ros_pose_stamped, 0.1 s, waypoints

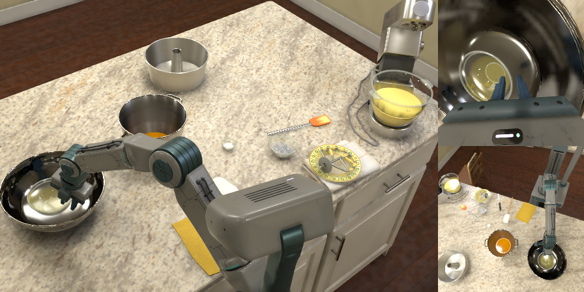R 706 173 55, 28 9 -96, -85 -44 -29, 24. Camera -370 550 1312, 55 -48 -68, -63 -78 5
pose: {position: {x: 0.7063, y: 0.1735, z: 0.0545}, orientation: {x: -0.844, y: 0.516, z: -0.095, w: 0.111}}
gripper: {position: 0.0236}

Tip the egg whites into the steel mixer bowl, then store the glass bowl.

pose: {position: {x: 0.7060, y: 0.1736, z: 0.0551}, orientation: {x: -0.844, y: 0.516, z: -0.096, w: 0.111}}
